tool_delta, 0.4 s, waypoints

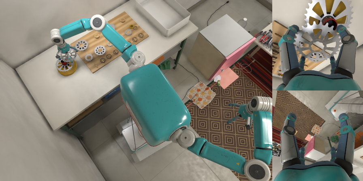R 552 1050 268, 0 100 0, -49 0 87, 126, tips 0 -73 123, 72 0 123, 0 72 123, -72 0 123. L -515 1209 772, 1 100 -1, -86 1 -51, 120, tips 0 66 124, 66 0 124, 0 -67 124, -67 0 124. Base. Camera 1332, -1 93 37, 100 1 0

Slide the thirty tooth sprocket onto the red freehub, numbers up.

R500500500r500500500 L518558505500500496485t500496501i493502502m500507502r507502501 B500500500
